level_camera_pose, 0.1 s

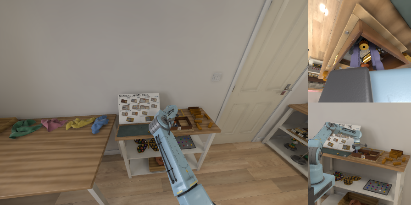R 149 698 710, 0 100 1, -80 0 61, 21. Base. Camera 1536, 0 52 85, 100 0 0
R537675428500600501420500561021 B500500500

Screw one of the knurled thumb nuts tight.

R537675427500600500420500560034
